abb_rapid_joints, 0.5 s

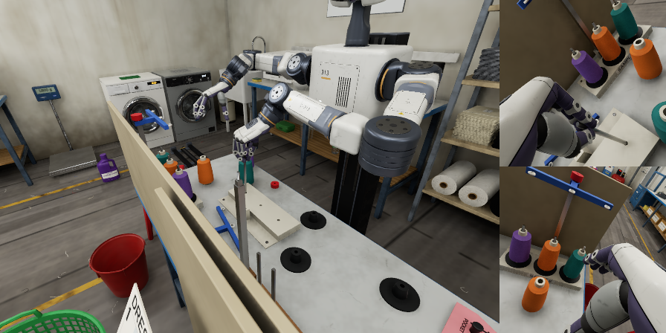R joints 35 92 -31 140 -126 57 -105, 459 -303 237, 25 22 -94, 96 -19 21, 96, tips 15 -12 123, 21 106 124, 4 106 125, -13 107 122, -28 104 102. L joints 80 22 -84 119 43 -81 73, 479 -51 167, 7 -6 -100, -91 40 -9, 0, tips 16 -37 124, 24 -49 125, 6 -51 125, -10 -42 59, -22 -40 54. Torso joints 657. Camera 858 555 535, -48 -73 -49, -82 57 -4
T_ROB_R: MoveAbsJ [34.5,92.5,-30.6,139.8,-125.9,57.0,-104.5], vmax, fine, tool0;
T_ROB_R: g_MoveTo 96.0;
T_ROB_R: Set_thumb [14.9,-12.0,123.1];
T_ROB_R: Set_index [21.1,105.6,124.2];
T_ROB_R: Set_middle [3.9,106.3,125.3];
T_ROB_R: Set_ring [-12.5,106.7,121.6];
T_ROB_R: Set_little [-28.1,104.4,102.2];
T_ROB_L: MoveAbsJ [79.6,22.4,-84.0,118.7,43.1,-81.4,73.1], vmax, fine, tool0;
T_ROB_L: g_MoveTo 0.0;
T_ROB_L: Set_thumb [15.5,-37.3,123.8];
T_ROB_L: Set_index [23.9,-48.5,125.2];
T_ROB_L: Set_middle [5.6,-50.9,125.1];
T_ROB_L: Set_ring [-9.7,-41.7,59.5];
T_ROB_L: Set_little [-21.6,-40.3,53.9];
Set_torso [657.2];

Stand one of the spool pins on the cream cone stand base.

T_ROB_L: MoveAbsJ [79.2,22.4,-84.3,118.7,42.5,-81.2,73.2], vmax, fine, tool0;
T_ROB_L: Set_thumb [15.8,-41.1,122.8];
T_ROB_L: Set_index [23.1,-46.3,124.4];
T_ROB_L: Set_middle [5.6,-49.6,124.5];
T_ROB_L: Set_ring [-9.8,-41.7,59.3];
T_ROB_L: Set_little [-21.4,-40.4,53.9];
